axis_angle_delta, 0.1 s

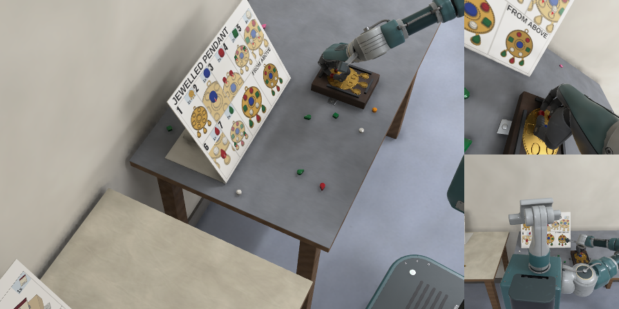R 567 -238 34, 0 0 -100, 99 -17 0, 3, tips 18 33 106, 18 57 108, 7 45 62, -10 43 56, -22 42 51. Base. Camera 42 974 1471, 35 -46 -81, -83 -56 -3

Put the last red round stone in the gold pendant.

position: 0.0 -0.1 -0.4; gripper: 0.0; thumb: 0.0 0.4 -0.2; index: 0.1 -0.6 -0.3; middle: 0.0 0.0 0.0; ring: 0.0 0.0 0.0; little: 0.0 0.0 0.0
base: 0.0 0.0 0.0
